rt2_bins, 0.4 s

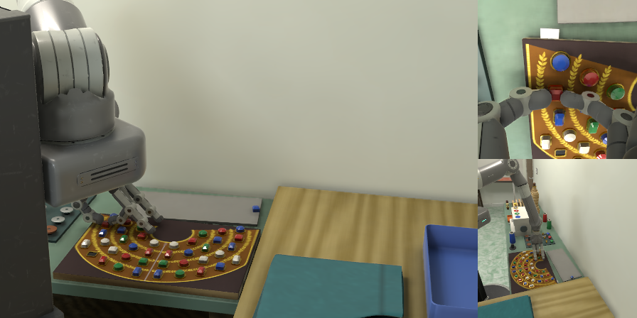R 364 367 29, 3 -4 -100, 59 -81 5, 10, tips 0 -20 158, 30 119 162, 0 14 160, -30 117 163. Base. Camera -590 -1088 892, 64 67 -37, 73 -68 2

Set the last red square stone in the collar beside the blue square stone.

0 129 126 137 127 126 128 229 128 125 129 128 129 127 128 132 129 128 126 130 128 128 128
